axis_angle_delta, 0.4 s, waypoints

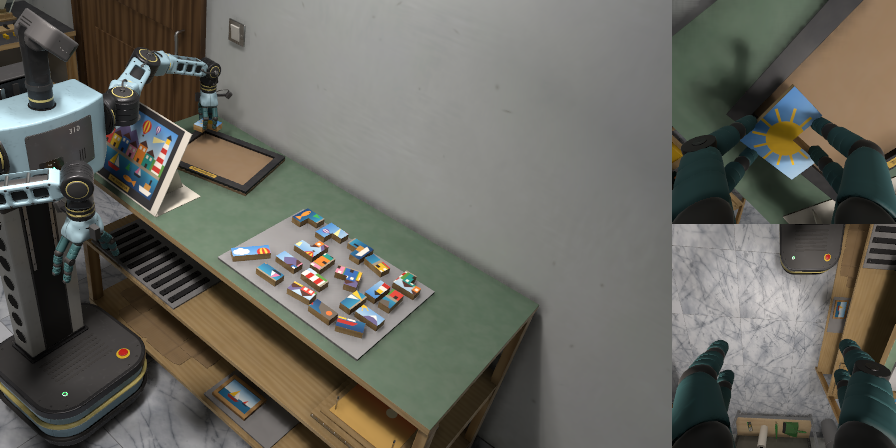R 461 -191 290, 0 0 -100, 0 100 0, 112, tips 19 -66 131, 19 66 131, -19 66 131, -19 -66 131. L -80 750 93, 0 0 -100, 83 -56 0, 54, tips 18 35 131, 19 -36 131, -19 -36 131, -19 36 131. Base. Camera 1455 -839 1301, -39 70 -59, 81 57 15

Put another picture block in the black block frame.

right position: 0.0 0.0 0.0
left position: 0.0 0.4 -2.6; rotation: 0.80 0.51 -0.32 0.2; gripper: 3.9; thumb: 0.0 -0.9 -0.1; index: -0.2 1.5 -0.2; middle: -0.2 1.4 -0.2; ring: -0.2 -1.4 -0.2
base: 0.0 0.0 0.0
